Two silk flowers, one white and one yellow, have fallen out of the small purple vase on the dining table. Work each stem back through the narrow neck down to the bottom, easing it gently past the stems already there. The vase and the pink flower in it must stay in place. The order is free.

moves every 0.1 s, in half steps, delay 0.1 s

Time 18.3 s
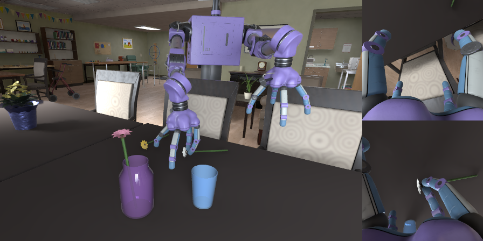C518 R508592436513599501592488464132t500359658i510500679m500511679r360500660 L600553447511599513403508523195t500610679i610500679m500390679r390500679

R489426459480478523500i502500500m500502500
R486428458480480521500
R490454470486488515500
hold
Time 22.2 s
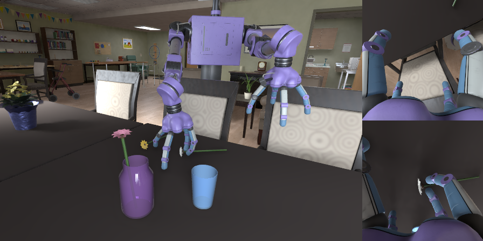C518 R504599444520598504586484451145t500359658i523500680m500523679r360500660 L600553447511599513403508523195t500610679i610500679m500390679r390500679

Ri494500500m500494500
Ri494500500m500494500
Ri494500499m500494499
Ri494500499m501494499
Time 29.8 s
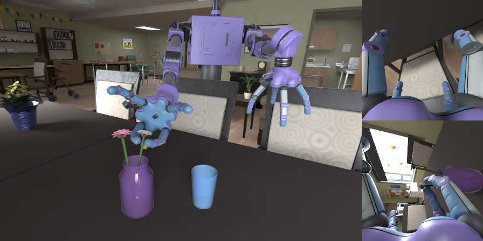C518 R477553372485519403558581507142t500359658i521499681m499520680r360500660 L600553447511599513403508523195t500610679i610500679m500390679r390500679

Ri506501500m501506500
Ri504501499m501505499
Ri502500499m500502499
Ri500500499m500501499
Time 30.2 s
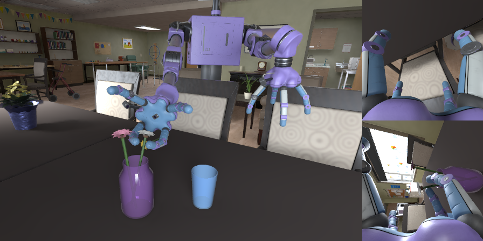C518 R477553372485519403558581507149t500359658i527500680m500527680r360500660 L600553447511599513403508523195t500610679i610500679m500390679r390500679

hold
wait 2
R501500502
R499500504502500499500
R500500506
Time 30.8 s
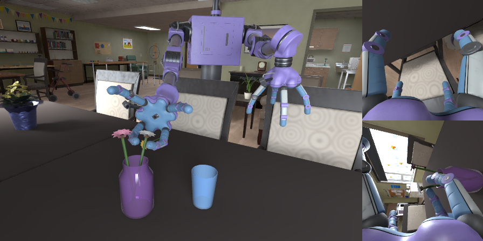C518 R477553372485518403558581507149t500359658i527500679m500527679r360500660 L600553447511599513403508523195t500610679i610500679m500390679r390500679

R500500506504500501500
R502500506504500501500
R501498508506500500500
R501500510506500500500
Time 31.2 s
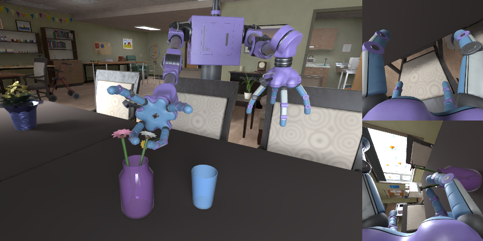C518 R477553373485520403558581508149t500359658i527500679m500527679r360500660 L600553447511599513403508523195t500610679i610500679m500390679r390500679

R500498513508500499500
R504500518510500499500
R506500523516500497500
R508502531520500498500
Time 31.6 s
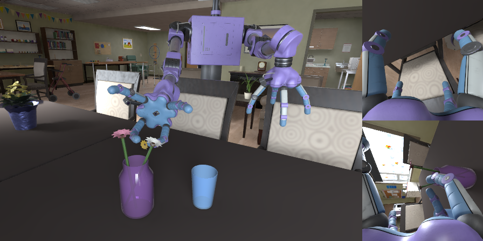C518 R477553376485527405558580514149t500359658i527500679m500527679r360500660 L600553447511599513403508523195t500610679i610500679m500390679r390500679

R508500537526500496500
R505504542531504492500
R501506548532508489500
R495514554534510487500
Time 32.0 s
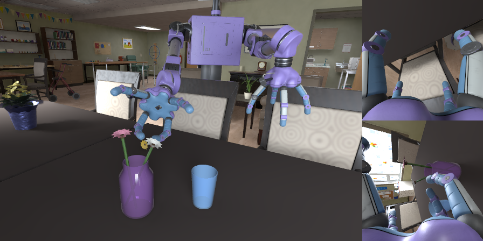C518 R479554385485546412562574527149t500359658i527500679m500527679r360500660 L600553447511599513403508523195t500610679i610500679m500390679r390500679

R488520561533512485500
R484526566533514485500
R481528569533516485500
R479528572535514484500
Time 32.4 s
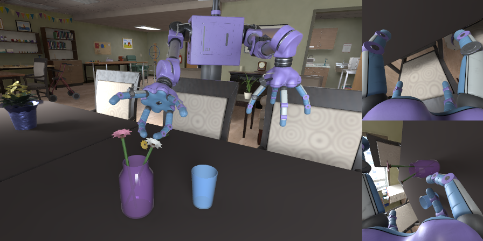C518 R477559398484566426571560537149t500359658i527500679m500527679r360500660 L600553447511599513403508523195t500610679i610500679m500390679r390500679

R479528572535514484500
R479528572533514485500
R477530573534516487500
R477530573536514486500
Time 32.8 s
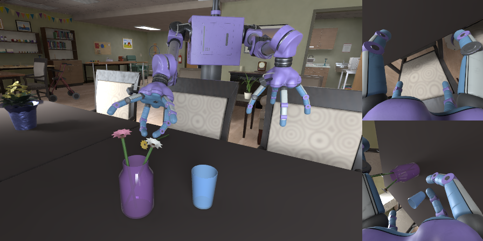C518 R473565414486582445580542542149t500359658i527500679m500527679r360500660 L600553447511599513403508523195t500610679i610500679m500390679r390500679

R477528573535514484500
R477528573535516484500
R477528573535516484500
R477528573536514486500
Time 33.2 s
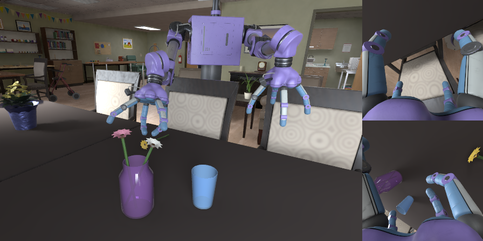C518 R469571430491594467588524542149t500359658i527500679m500527679r360500660 L600553447511599513403508523195t500610679i610500679m500390679r390500679

R476530575536514486500
R476532575536514486500
R477534573535516484500
R479534570535516484500
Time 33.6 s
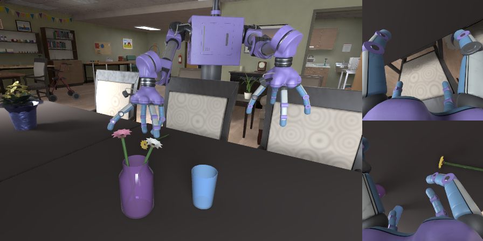C518 R466577445497599487592507538149t500359658i527500679m500527679r360500660 L600553447511599513403508523195t500610679i610500679m500390679r390500679

R482534562534516487500
R484532547530514488500
R489528531526512489500
R492522515520510491500
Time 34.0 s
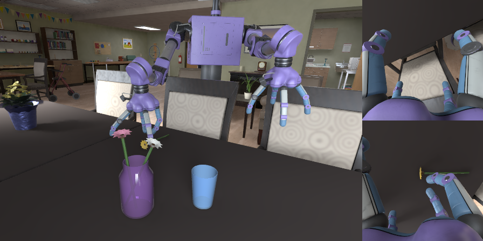C518 R463584458507599509595491529149t500359658i527500679m500527679r360500660 L600553447511599513403508523195t500610679i610500679m500390679r390500679

R496514508513506496500
hold
hold
hold
